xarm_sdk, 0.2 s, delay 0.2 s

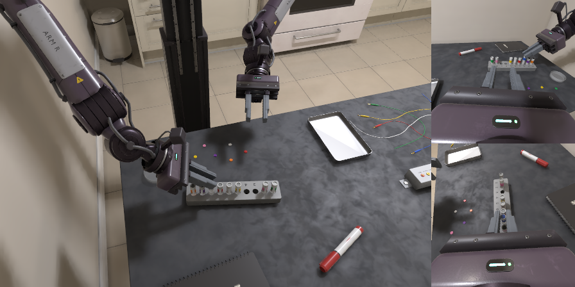R 559 -73 72, 18 75 -64, 97 -24 0, 12. L 430 84 109, 92 -34 -21, -34 -94 0, 30. Camera 944 -159 642, -64 17 -75, 27 96 -1
right.set_servo_cartesian([559.5, -72.9, 72.4, -179.7, -50.2, 76.1])
right.set_gripper_position(96)
left.set_servo_cartesian([430.1, 83.7, 109.3, -179.0, -78.1, -21.1])
left.set_gripper_position(234)

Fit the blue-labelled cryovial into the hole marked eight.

right.set_servo_cartesian([559.1, -72.9, 69.0, -179.5, -50.1, 75.9])
right.set_gripper_position(54)
left.set_servo_cartesian([430.3, 83.8, 109.3, -178.7, -78.2, -21.4])
